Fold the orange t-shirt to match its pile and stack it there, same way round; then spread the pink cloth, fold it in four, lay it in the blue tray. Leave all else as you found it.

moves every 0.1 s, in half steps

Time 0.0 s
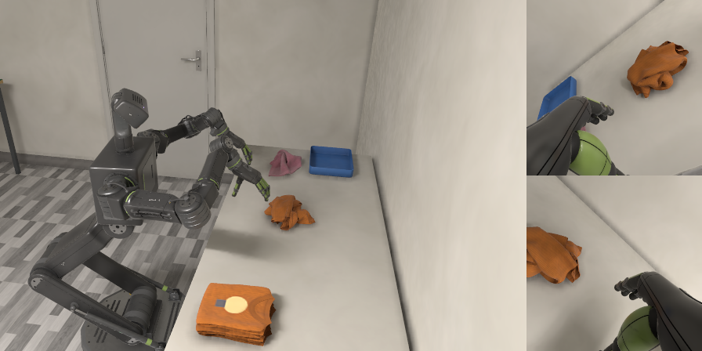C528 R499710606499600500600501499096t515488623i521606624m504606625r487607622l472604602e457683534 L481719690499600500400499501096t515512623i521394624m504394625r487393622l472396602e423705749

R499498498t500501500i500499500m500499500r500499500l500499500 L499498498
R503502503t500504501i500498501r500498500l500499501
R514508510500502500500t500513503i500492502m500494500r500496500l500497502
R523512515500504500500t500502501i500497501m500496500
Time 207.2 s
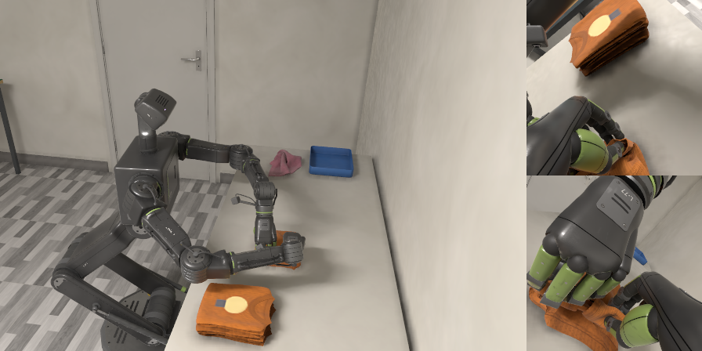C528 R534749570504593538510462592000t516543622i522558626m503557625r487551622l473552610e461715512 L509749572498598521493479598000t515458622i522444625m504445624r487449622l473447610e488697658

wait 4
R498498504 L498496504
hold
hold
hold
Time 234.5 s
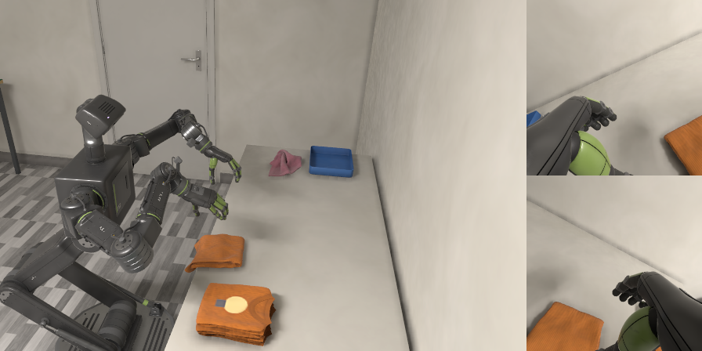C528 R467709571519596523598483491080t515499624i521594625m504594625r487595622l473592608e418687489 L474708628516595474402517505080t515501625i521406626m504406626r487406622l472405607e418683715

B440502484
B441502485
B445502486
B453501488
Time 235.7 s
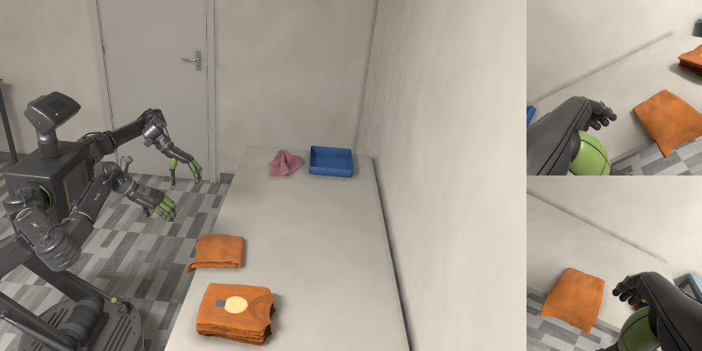C528 R424709567520596522597483483080t515499624i521594625m504594625r487595622l473592608e374688489 L436708624514595473402517512080t515501625i521406626m504406626r487406622l472405607e389683714

hold
hold
hold
R498502500 L498500500
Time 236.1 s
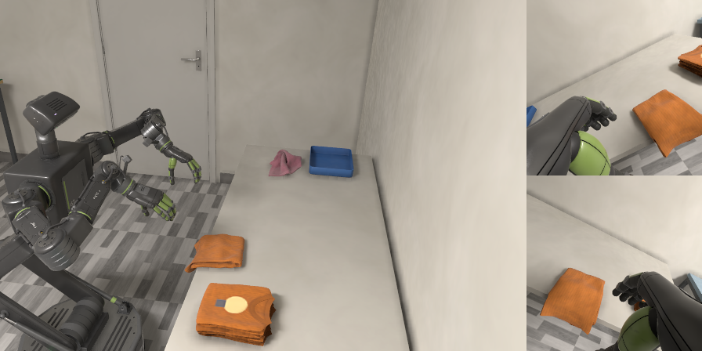C528 R424709567520596522597483483080t515499624i521594625m504594625r487595622l473592608e374688489 L436708624514595473402518512080t515501625i521406626m504406626r487406622l472405607e389683714

R496510500e500512500 L496510500e500512500
R496524500e500526500 L496524500e500528500
R498538498e500540500 L498538500e500540500
R498546498e500546498 L500546500e500544500
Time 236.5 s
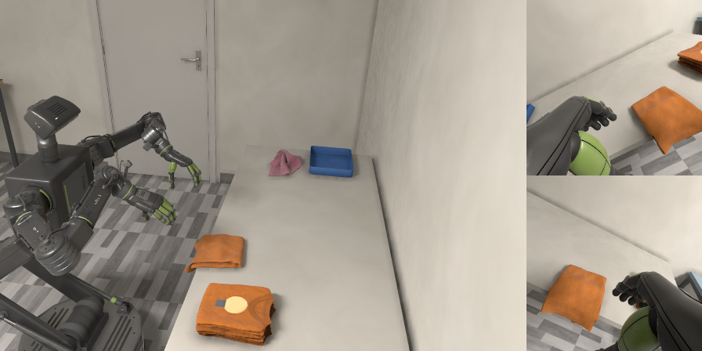C528 R424714567520596521597483483080t515499624i521594625m504594625r487595622l473592608e374693489 L436714624514595473402518512080t515501625i521406626m504406626r487406622l472405607e389688714

R498544500e500542498 L498544498e500542500
R498540500e500540500 L498540498e500540500
R498536500e500540500 L498538500e500540500
R498536500e500540500 L498536500e500540500
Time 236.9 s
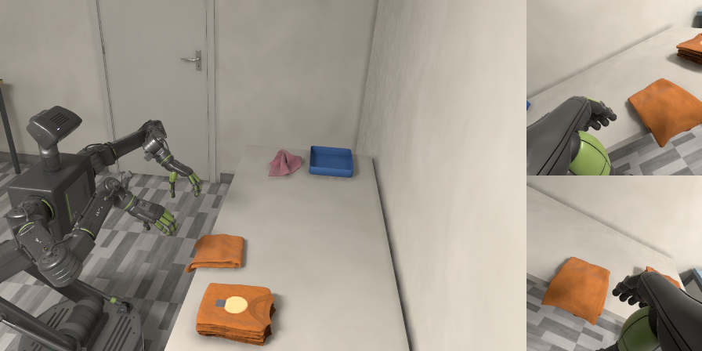C528 R424724567520596522597483483080t515499624i521594625m504594625r487595622l473592608e373703488 L436724624514595473402518512080t515501625i521406626m504406626r487406622l472405607e389698714

R498540500e500542500 L498540500e500542500
R498542498e500542500 L498540500e500542500
R498536498e500538500 L498534500e500538500
R498530500e500534500 L498532500e500536500
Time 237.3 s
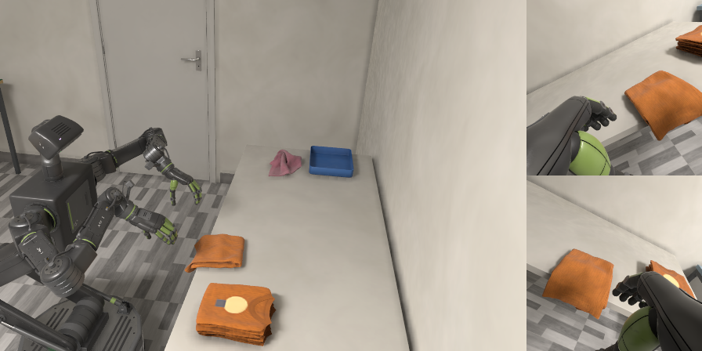C528 R424733567520596522597483483080t515499624i521594625m504594625r487595622l473592608e373712488 L436733624514595473402518512080t515501625i521406626m504406626r487406622l472405607e389707714

R498530500e500534502 L498532500e500536500
R498524500e500532502 L498524500e500532498
R498512500 L498510498
L498500498
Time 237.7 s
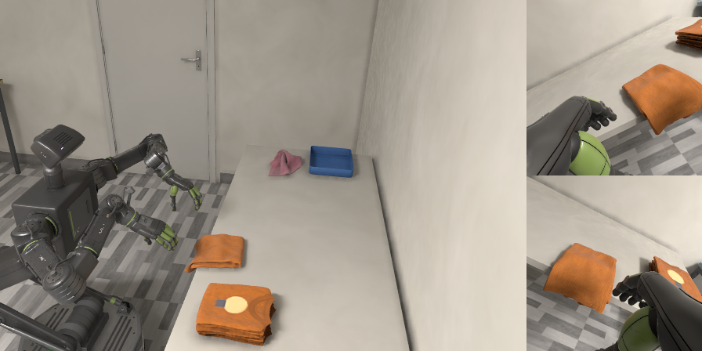C528 R424739567520596521597483483080t515499624i521594625m504594625r487595622l473592608e374718489 L436738624514595473402517512080t515501625i521406626m504406626r487406622l472405607e389713714

hold
hold
hold
hold
E500490
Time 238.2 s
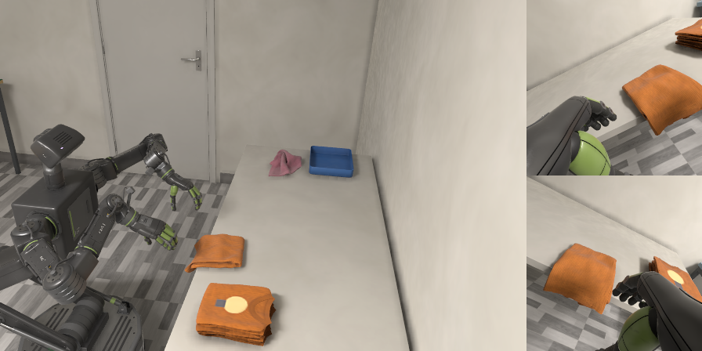C528 R424739567520596522597483483080t515499624i521594625m504594625r487595622l473592608e374718489 L436738624514595473402518512080t515501625i521406626m504406626r487406622l472405607e389713714

E500475
E500465
E500471
hold
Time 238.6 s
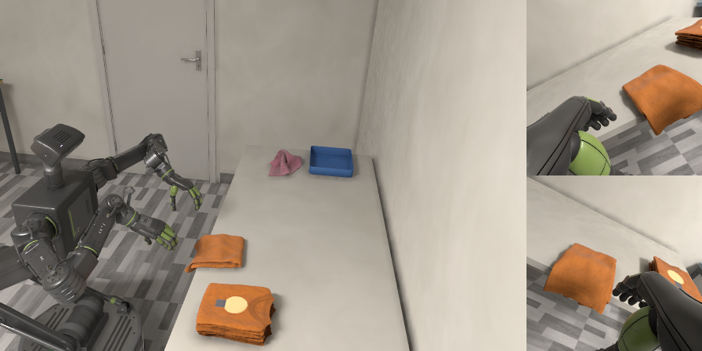C528 R424739567520596522597483483080t515499624i521594625m504594625r487595622l473592608e374718489 L436738624514595473402518512080t515501625i521406626m504406626r487406622l472405607e389713714

hold
hold
hold
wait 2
R506504497501498492500t500499500i500501500m500502500r500501500l499505498 L501504494497502492500t500502500i500498500m500498500r500498500l500498499
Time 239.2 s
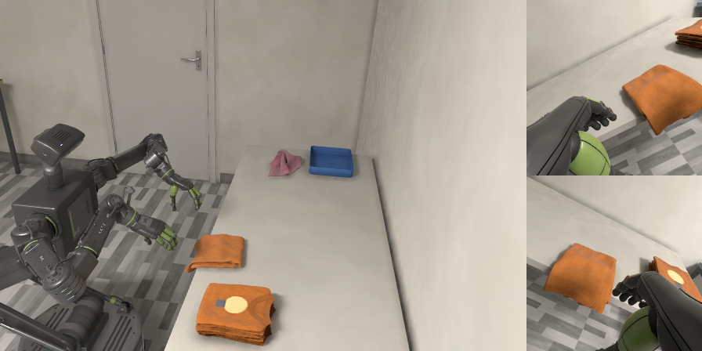C528 R424739567520596522597483483080t515499624i521594625m504594625r487595622l473592608e374718489 L436738624514595473402518512080t515501625i521406626m504406626r487406622l472405607e389713714

R514510496502496482500t500497500i500504500m500504500r500503500l499506497 L504512485494502483500t500504500i500496500m500496500r500496500l500497498
R515514494503496475500i500503500 L506516481491502479500
R515516494503496473500t500495500i500504500m500505500r500504500l499506497 L506518481491504477500t500504500i500496500m500495500r500495499l499495498
R518520496503494473500t500497500 L503520479489504473500
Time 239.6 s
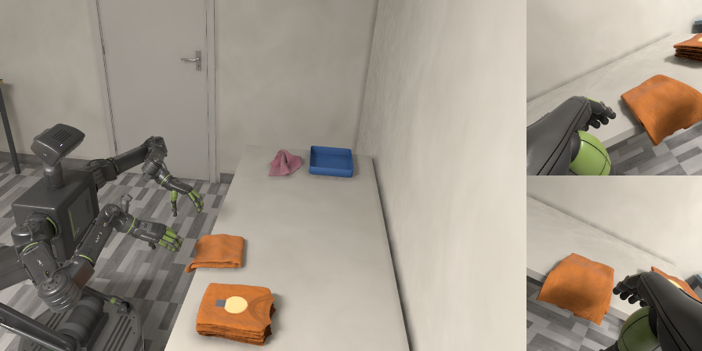C528 R427741567533591524594470485086t515496624i521598625m504598625r487598622l473595607e370723485 L437741621525591468405530513088t515505625i522402626m504403626r487402622l473405607e389717714

R518522496504494471500t500496500i500504500m500505500r500505500l499506497 L503522477489504473500t500504499i499496499m500495499r500495500l499494497
R514524496504494467500t500497500l499506497 L501524478488504471500
R512524497504494467500t500496499i500504499m500505500r500505500l500506497 L501526478488504469500t501505499i500496499m500495500r500496500l500495497
R510526499504494465500t500497499l500506497 L499528478486504469500i500497499r500497500
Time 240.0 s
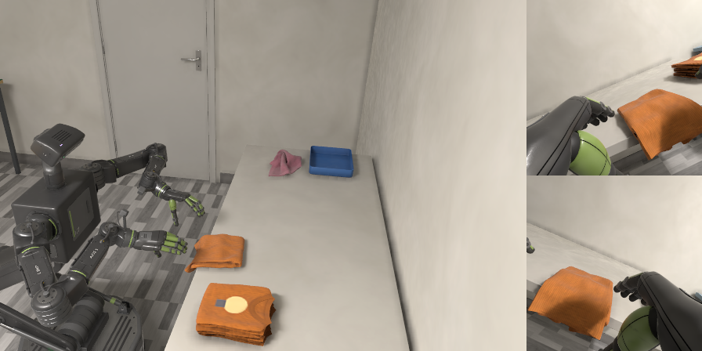C528 R432746566551581528586450489096t515491624i521603625m504603625r487603622l472599605e364733482 L439746616542581459415551512096t514509624i521397625m504397625r487396622l472400605e389726714

R506528499504492465500t500497499i500503499r500503500 L499530478486506467500i500498499
R500530500504492465500 L497530478488506465500t500501500e499554494
R498532498502494464500i500501500e465548492 L495530478490506465500i500499500
R496532500500494464500e467548494 L493530479492508465500
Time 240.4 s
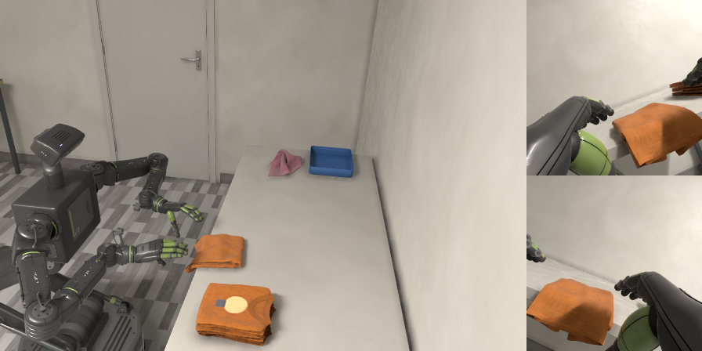C528 R433752566569565533571430491096t515488623i521606624m504606625r487607622l472604602e357744479 L439752610558564450430571509096t515512623i521395624m504394625r487393622l473398603e389739713

R496532502500492464500e470548502 L494534481492508465500
R497532504500492464500e474548505 L492534483492506467500
R495532507500492466500e481544510 L490532483492506467500
R493532509500494468500 L490530483492506469500
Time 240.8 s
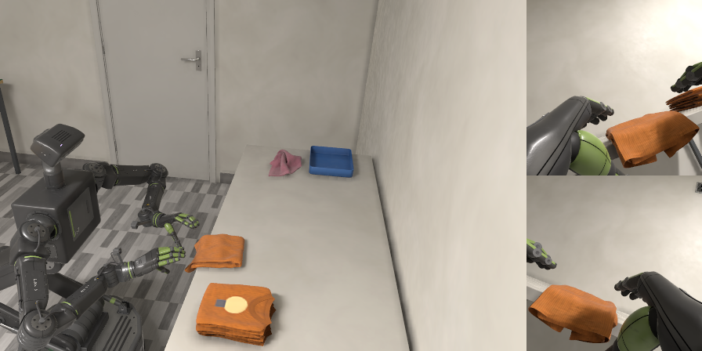C528 R433760567582542538547412495096t515488623i521606624m504606625r487607622l472604602e351755480 L438760605570542443453588507096t515512623i521394624m504394625r487393622l473398603e388751710

R493530509500494468500 L490530485492508469500
R493530509498494470500 L488530487492506471500
R491528509499494474500 L488528487493506475500
R491526507499494476500 L489524489495506476500
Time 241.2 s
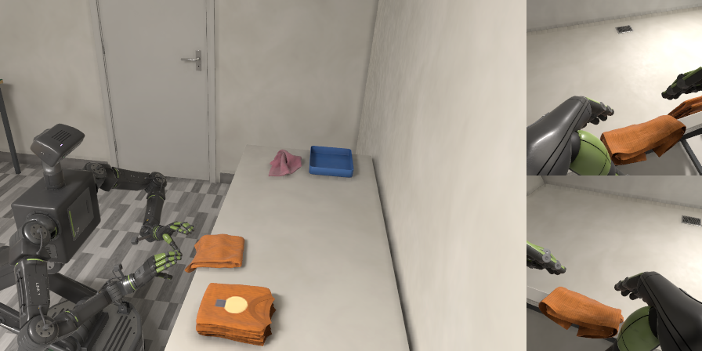C528 R431766569588524541527404497096t515488623i521606624m504606625r487607622l472604602e349763484 L436766602574523437473596504096t515512623i521394624m504394625r487393622l473398603e386760706

R493520507499496478500 L491522491495504478500
R495510505501498488500 L493514495
hold
hold
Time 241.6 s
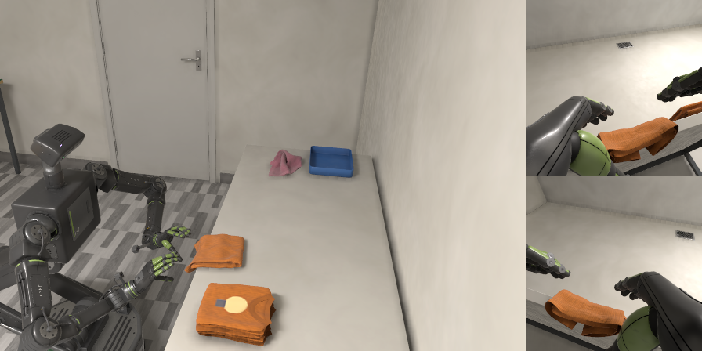C528 R430769570589515543517402498096t515488623i521606624m504606625r487607622l472604602e349765485 L434769601575515436483598502096t515512623i521394624m504394625r487393622l473398603e386763704

R500498500
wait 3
R500498502 L500498502
hold
L500498500
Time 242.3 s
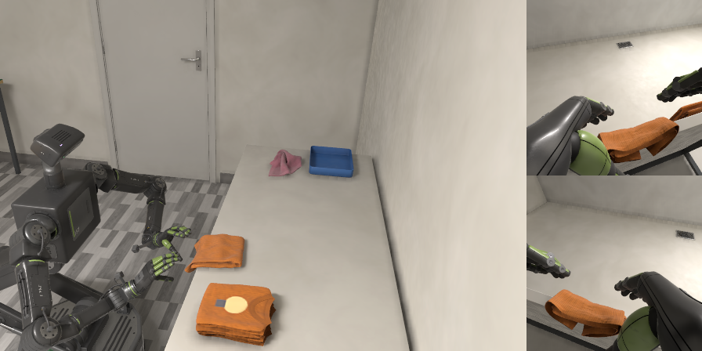C528 R430769570589515543518402498096t515488623i521606624m504606625r487607622l472604602e350766486 L434769601575515436482598502096t515512623i521394624m504394625r487393622l473398603e386763704

R500498500
L500498500
R502498500500500498500 L504498500500502498500
R508496501 L510496497
R514494502 L513494494500500498500
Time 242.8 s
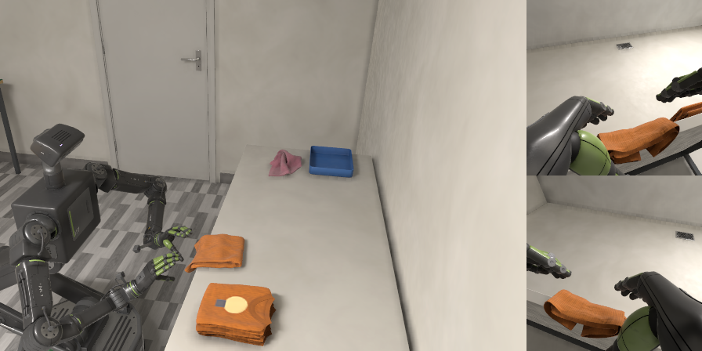C528 R432768570589514543517401498096t515488623i521606624m504606625r487607622l472604602e350766486 L436769600575514435483599502096t515512623i521394624m504394625r487393622l473398603e387763704

R516494502 L515494494
R518496502500498498500 L515494492
R518494502 L517494492500500498500
R520494500500500498500 L519494494
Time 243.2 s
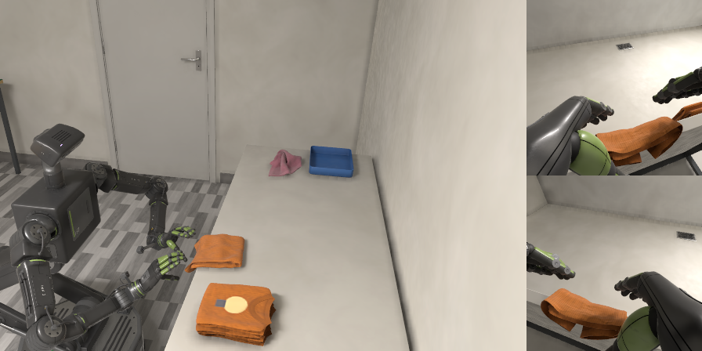C528 R436768571589513544516401498096t515488623i521606624m504606625r487607622l472604602e352766487 L440768599575513435485599502096t515512623i521394624m504394625r487393622l473398603e388763702

R520494500 L519494494500500498500
R522494501500500498500 L521496493500500498500e513494488
R522494501500500496500 L521496493500500498500
R524496499 L524494495500500498500
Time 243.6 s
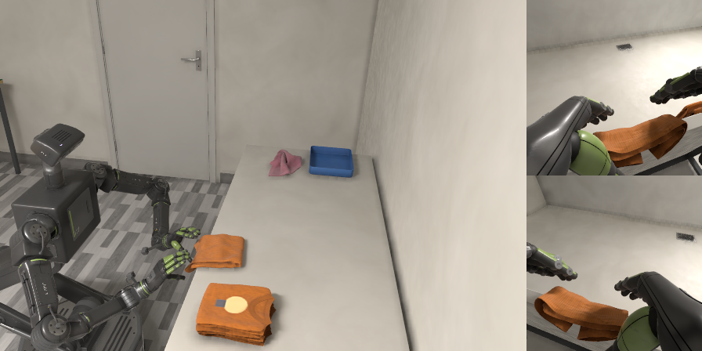C528 R441767571589512544514401498096t515488623i521606624m504606625r487607622l472604602e355766489 L444767597575512435486599502096t515512623i521394624m504394625r487393622l473398603e391762699

R524496499 L524496495500500498500
R526496499500500498500 L526496495500500498500
R530498498 L530496494500500498500
R534496498e523492509 L532496494500500498500
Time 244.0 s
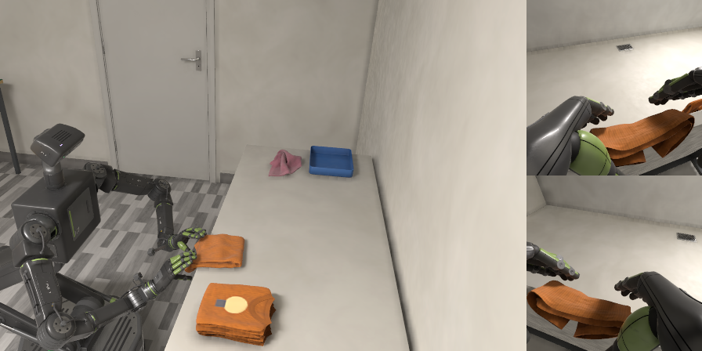C528 R448767570589511544513401498096t515488623i521606624m504606625r487607622l472604602e359766491 L451767596575511435487599502096t515512623i521394624m504394625r487393622l473398603e393762697

R534496496500500498500 L533498494500500498500
R532498494 L534498496500500498500
R530498496500500498500 L532496498500500498500
R528494497 L526496497500500498500
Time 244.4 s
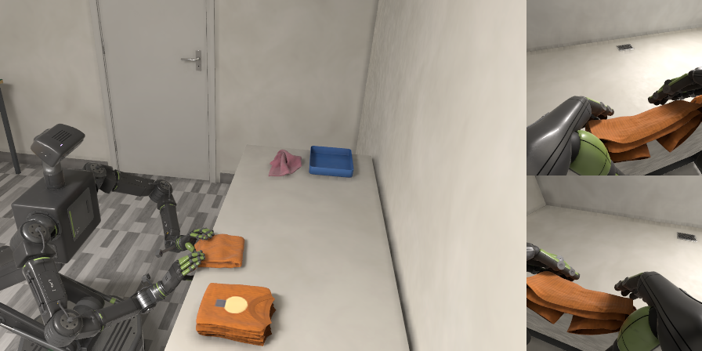C528 R455766569589509544511401498096t515488623i521606624m504606625r487607622l472604602e363765493 L459766595575509435489599501096t515512623i521394624m504394625r487393622l473398603e395761693

R522496495500502498500 L522496497500500498500
R514496498 L516496498500500498500e511492491
R508494499500500498500 L508494499500500498500
R500490500498500496500 L498490500500500498500
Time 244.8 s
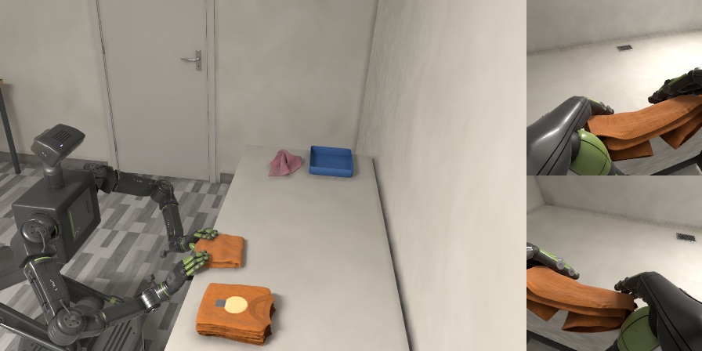C528 R459766569590508543510400499096t515488623i521606624m504606625r487607622l472604602e365765495 L462766594575508435490600501096t515512623i521394624m504394625r487393622l473398603e397760691

R492484501 L490482501500500496500
R486478502500500496500 L486478504
R484474502500500496500 L486476504500500496500
R484474502500500496500 L484476502500500496500
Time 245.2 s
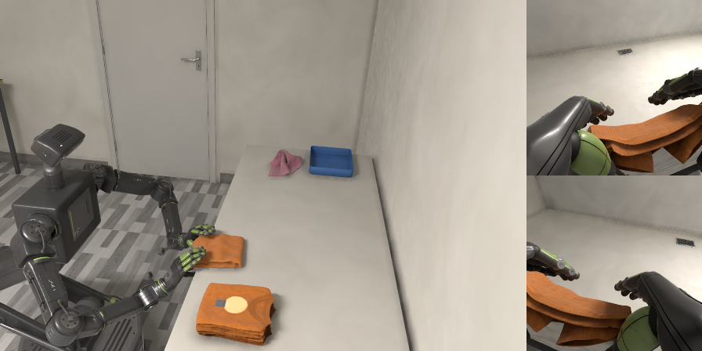C528 R456761569590506543507400500096t515488623i521606624m504606625r487607622l472604602e364764493 L459761595575506435493600501096t515512623i521394624m504394625r487393622l473398603e397759693

R486478502 L484478502
R486480502 L486480502
R486482502 L488482501
R486484502 L488484501
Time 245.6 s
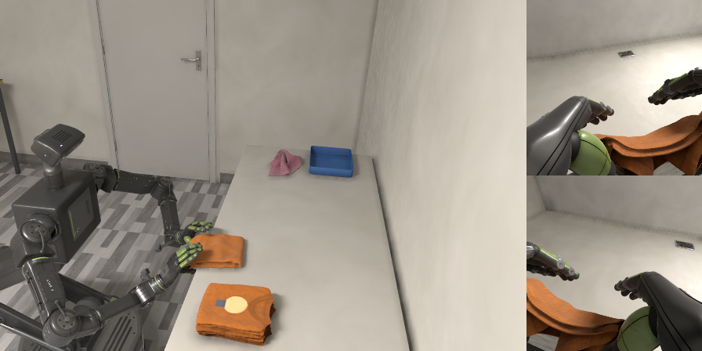C528 R453757569590506543507400500096t515488623i521606624m504606625r487607622l472604602e363763491 L457757595575506435493600501096t515512623i521394624m504394625r487393622l473398603e396758695

R488486503 L488484503
R492490501 L490488503
R494494501
hold
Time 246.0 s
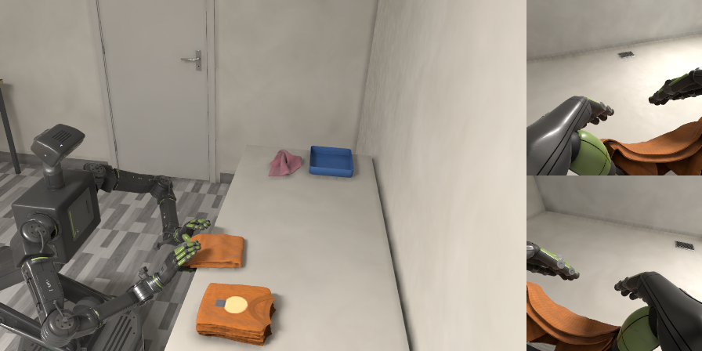C528 R452756569590506543507400500096t515488623i521606624m504606625r487607622l472604602e362762490 L455756595575506435493600501096t515512623i521394624m504394625r487393622l473398603e396758696

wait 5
L496498500
R498496500
L498498500
hold
hold
R498498500t500501501i500499501m500499500r501498500 Lt500499500i500501500m500501500r500501500l499499499
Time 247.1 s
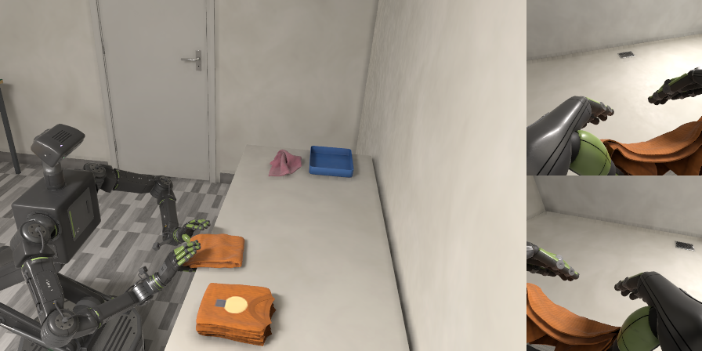C528 R452756569590506543507400500096t515488623i521606624m504606625r487607622l472604602e362762490 L455756595575506435493600501096t515512623i521394624m504394625r487393622l473398603e396758696

Rt500502501i500498501m500498500r501497500l500499501 L500498498t500497501m501500500r500504500l500501501
R498498498r500498500 Lt500491502i500503501m500502500r500507500l500503502
Rt500502501m500501500r500497500l500498501 L498498498t500498501i500502501m500503500r500501500l500499499
R498498498i500499501m500499500r500499500 L498498498r500499500
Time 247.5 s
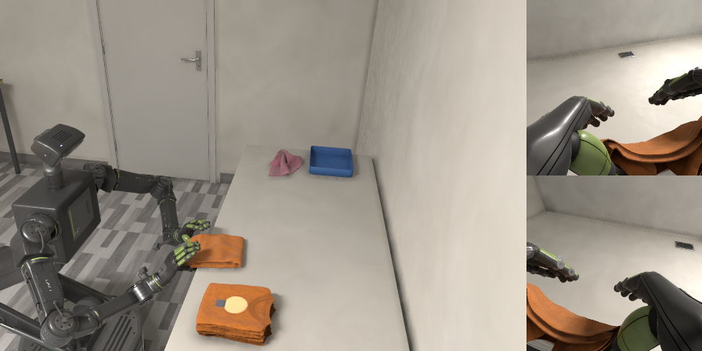C528 R452756569590506543507400500096t515490624i521604625m504605625r488604622l472603603e362762490 L455756595575506435493600501095t515506625i521397625m504396625r487399622l473401605e396758696

R498500498m500501500r500497500l500498501 L498498498500498500500t500501500m500499500r500501500l499499500
Rt500506502i500496501m500498500r500495500l500497502 Lt500499500i500501500m500501500r500501500l499498499
Rt500503501i500498500m500496500r500498500l500500501 L498498498i500502500m500503500r500501500
R500498498t500507502m500498500r500498500l500498501 Lt500494501i500501500m500502500r500503500l500502501
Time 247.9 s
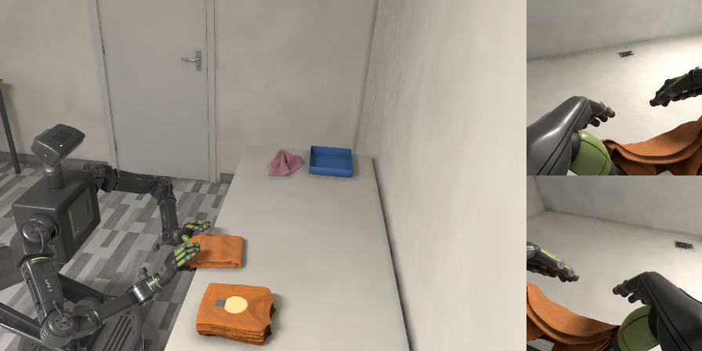C528 R452756569590506543507400499091t515494625i521598627m504603625r488600622l472600605e361762490 L455756594576506435493600501094t515507624i521399625m504398625r487398622l472399604e396758696

Rt500501500m500496500r500500499l500499500 Lt500499500i500502500m500503500r500502500l500501500
R498498500502500500500t500502501i500505499m500499500r500498500l500499501 Lt500495501i500503501m500501500r500505500l500504502
Rt500508501i500501499m500497500 L500500500t500497500i500504500m500504500r500504500l500500501
R498500500t500501499i500502499m500495500r500496500l499499500 Li500504500m500505500l500502501
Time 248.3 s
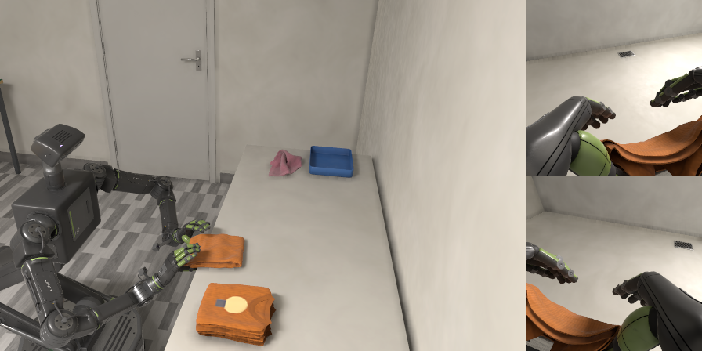C528 R452756569590505543507400499085t515498626i521597627m504600625r488598622l473598606e361762490 L455756594576506435493600501086t515502625i521402626m504400625r487403622l472402606e396758695

Rt500500499i500502499
Rt500498499l500500501 Lt500498500m500501500r500503500l500503501
Ri500505498 Lt500488501i500505501m500503500r500504500l500502501
Rm500499500 Lt500497500i500501500m500501500r500504500
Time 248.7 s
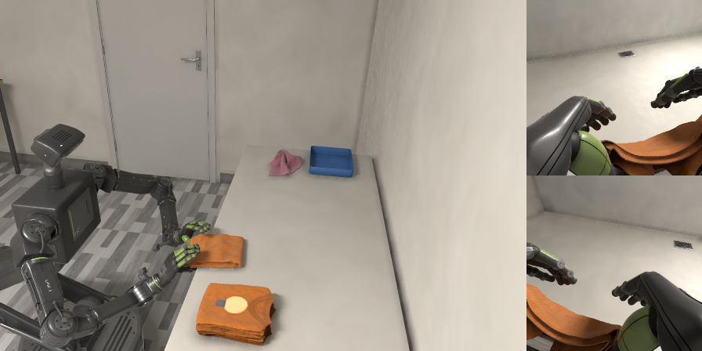C528 R452756569590505543507400499081t515499625i521595627m504595625r488595621l472597606e361762490 L455756594576506435493600501078t515498625i521406626m504405625r487407622l473408608e396758695

Rt500499500i500506498m499500500r500499500l500498501 Lt500491500i500505500m500504500r500503500l499500500
Rt500508501i500504499m500498500 Lt500507499i500498499m500499500r500497500l499496498
Rt500501500i500505498m500499500r500501500l500501500 Lm500499500
Rt500499499i500503498r500501500
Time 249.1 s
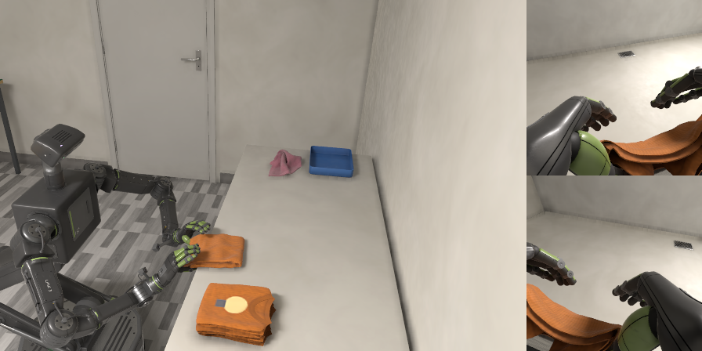C528 R452756568590505543507400499078t515502625i520596627m504594625r488595621l472595607e361762490 L455756594576506435493600501077t515499625i521407626m504406625r487406622l472405607e396758695

Rm500501500 Ll501501501
hold
Ri501504498 Ll501501501
Ri501504498 Ll500498499
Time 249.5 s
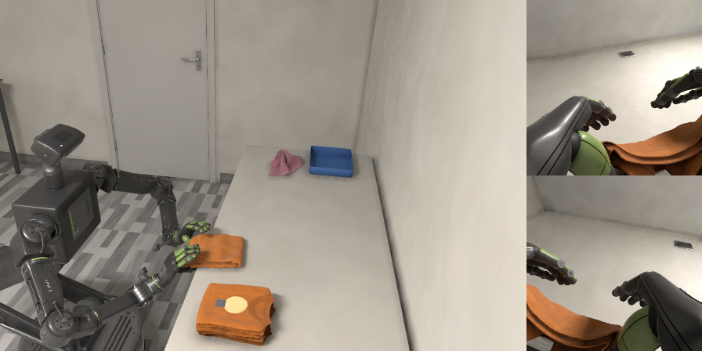C528 R452756568590505543507400499081t515499624i520595627m504595625r488595621l473595607e361762490 L455756594576506435493600501081t515501625i521406625m504405625r487405622l473406607e396758695

Rt500505501i500507498m500499500r500499500l500501500 Lt500496500i500504500m500504500r500504500l500502501
Rt500513501i500503499m500497500
Rt500504500i500498498m500495500r500495500l500497501 L496500500t500498500i501500500m500500499r500505500l499502501
Ri500496499r500496500l500497501 Lt500494500i500503500m500502500r500506500l500505501
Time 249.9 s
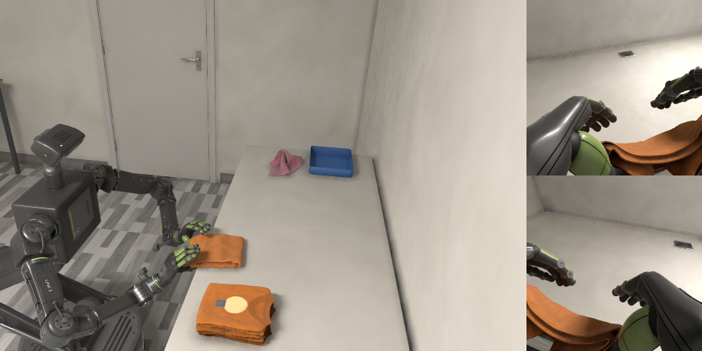C528 R452756568590505543507400499073t515506625i521596627m504593625r488594621l473595607e361762490 L455756594576506435493600501074t515498625i521409625m504409625r487409622l473408608e396759695

Ri500495498m500498500 L498498500t500501500i500501500m500501500r500501500l500501500
Rt500507500i500504500m500498500r500498500l500499501 Lt500493500i500505500m500503500r500503500l500503500
R498500500t501517500i500500501m500495500l500498501 Lt499497500i500504500m500505500l500501500
Rt500503500i500497500m500496500r500495500l500496501 L498498500t500496500i500502500m500501500r500504500l500503501
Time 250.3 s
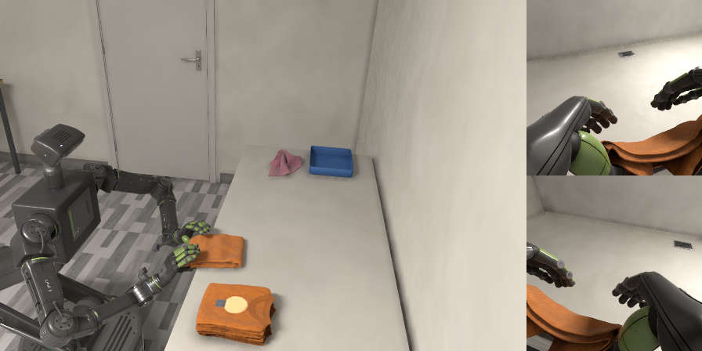C528 R452756568590505543507400499065t515512625i521595626m504588625r488590621l472592608e361762490 L455756594576506435493600501066t515493625i521413625m504411625r487413622l473412609e396759695

Rt500499500i500500499m500499500r500497500 L498500500t500490500i500506500m500504500r500505500l500504500
R496500500t500506499i500497499m500497499r500496500l500497500 L496500500t500497500m500505500l500504500
Rt500503500i500495499m500495500r500495500l499493499 L496500500t500497500i500505500m500511500r500505500l500504500
R496500500t500503500i500489500r500495500l499494499 Lt500497499i500505500m500505500r500505500l500505500
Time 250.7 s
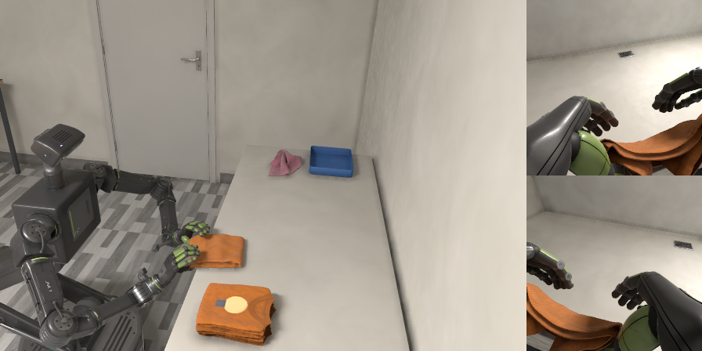C528 R451757568590505543507400499057t515516624i521591626m504585625r488586621l473584611e361763490 L455757594576506435493600501056t515488625i521418625m504416625r488418622l473416609e396759695

Rt500502500i500488500m500490500r500490500l499495498 L498500500t500491500i500505500m500509500r500505500l500505500
R496500500i500488500m500490500r500490500l500499499 L496502500t500495500i500505500m500505500r500505500l500505500
R496500500t500503500i500493500m500495500r500495500l500496500 Lt500496500i500505500m500505500r500505500l500505500
Rt500503500i500495500m500497500r500496500 Lt500497500i500505500m500503500r500504500
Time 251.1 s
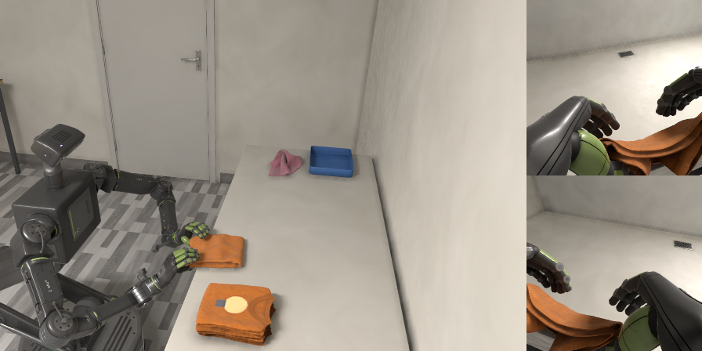C528 R451757568590505543507400499041t515518624i521575625m504574625r488574621l472578609e361763490 L454757594576506435493600501041t515481625i521425625m504426625r488425622l473423609e396759695

Rt500503500i500497500m500498500 Lt500495499i500503500m500501500r500505500l500505500
Rt500504500i500497500r500494500l500494500 Lt500498500m500501500r500501500l500501500
Rt501511498i500493499m500496499r500494500l500494500 Lt500493499i500504500m500502500r500505500l500505500
Rt500504500i500497500m500499500l500495500 Lt500501500i500501500m499500500r500501500l500501500
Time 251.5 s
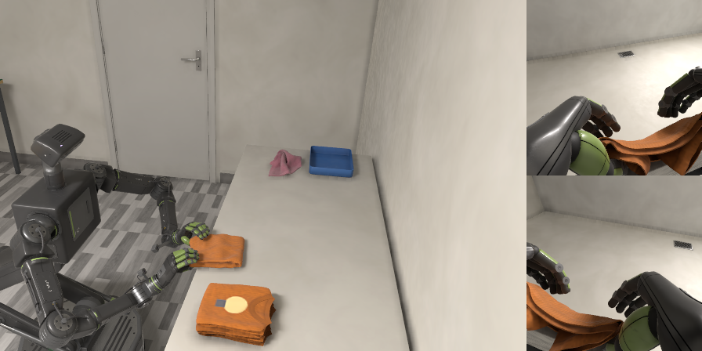C528 R451757568590505543507400499032t515524624i521570625m504571625r488569621l472571609e361763490 L454757594576506435493600501034t515477624i521429625m504428625r488429622l473427609e396759695

Rt500498500i500501500m500501500r500503500l500504500 Lm500501500r500498500l500498500
Li500498500m500499500r500497500
hold
hold
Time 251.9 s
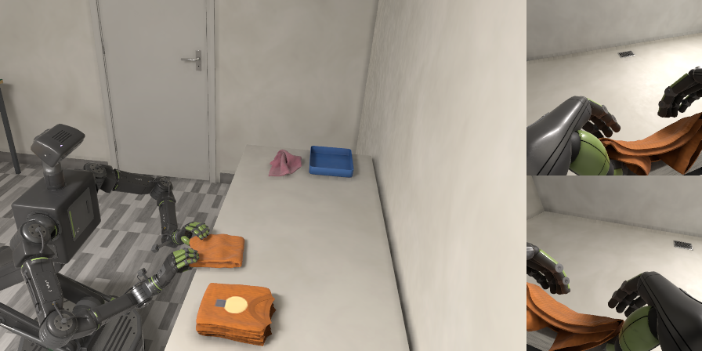C528 R451757568590505543507400499035t515522624i521571625m504572625r488572621l472575609e361763490 L454757594576506435493600501036t515479624i521428625m504428625r488428622l473426609e396759695

hold
Lm500501500
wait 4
Rr500497500l500496500 Lr500503500l500503500
Rt500506500i500497500m500499500r500495500l500494500 Lt500494500i500503500m500501500r500506500l500506500
Rt500502500i500498500m500498500r500499500l500498500 Lt500497500m500502500r500501500l500502500
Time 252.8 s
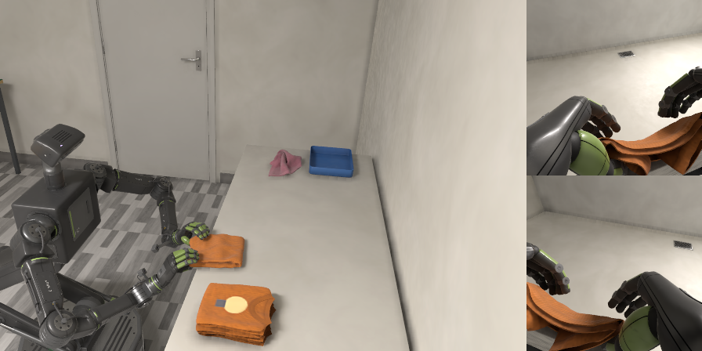C528 R451757568590505543507400499033t515523624i521571625m504572625r488569621l472571609e361763490 L454757594576506435493600501034t515478624i521429625m504429625r488431622l472429609e396759695

Rt500507499i500496499r500497500l500497500 Lt500493499i500504499r500503500l500504500
Rt500501500i500498500m500496500r499500500l501500500 Lt500499500i500502500m500503500r500500499l500501500
Rt500505499i500497500m500499500r500496500l500497500 Lt500495500i500503500m500501500r500504500l500504500
Rt500499501i500500501m500498501r500501500l500501500 Lt500501500i500501500m500502500r500499500l500499500
Rt500506499i500497500m500499500r500496500l500496500 Lt500494499i500503500m500502500r500504500l500503500
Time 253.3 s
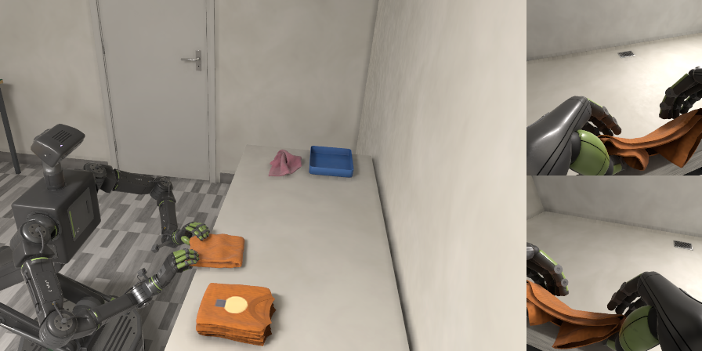C528 R451757568590505543507400499024t515528624i521567625m504569625r488566621l472569609e361763490 L454757594576506435493600501025t516472624i521433625m504432625r488434622l472432609e396759695

Rt500500501i500498500m500497500r500499500l500499500 Lt500502500i500499500m500501500r500502500l500501500
Rt500504499i500496499m500498499r500495500l500495500 Lt500496500i500502500r500504500l500503500
Rt500498501i501500500m500499500r500499500l500499500 Lt500503501i500499500r500500501l501500500
Rm500499500r500501500l500501500 Lt500494498i500504499m500502499r500502500l500503500
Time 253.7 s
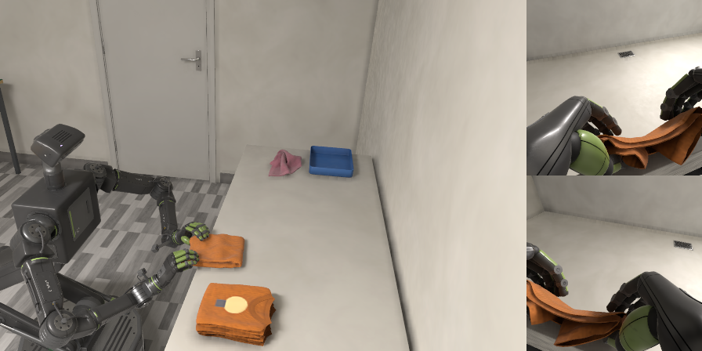C528 R451757569590505543507400499019t515530624i521564625m504566625r488563622l472565609e361763490 L454757594576506435493600501022t516470624i521434625m504433625r488436622l472434609e396759695

Lt501486496i500508498m500505499r500503500l500503500
Rr500502500 Lt501483495i500510498m500505499
Rt500501500r500498500l500498500 Lt501487496i500507498m500504499
Rt500507499i499497500m500499500r500495500l500495500 Lt501490496i500507498m500504499r500502500l500502500
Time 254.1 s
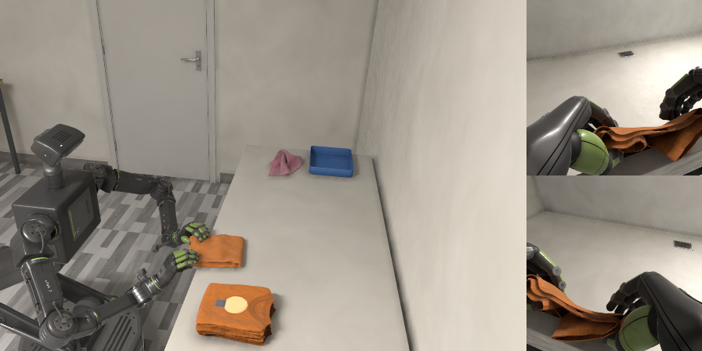C528 R451757568590505543507400499022t515528625i521565625m504565625r488565622l472567609e361763490 L454757594576506435493600501006t516460621i521441624m504437624r488439622l472437609e396759695

Rt500504500i500496500m500496500r500496500l500497500 Lt501490496m500504499r500502500l500502500
Rt500505499i500498500m500499500r500497500l500497500 Lt501489496i499508498r500502500l500502500
Rt501512496i500494498m500496499r500497500l500497500 Lm500504499r500502500l500502500
Rt502520493i499490497m500495498r500497500l500496500 Lt501488495i499509497r500502500l500502500
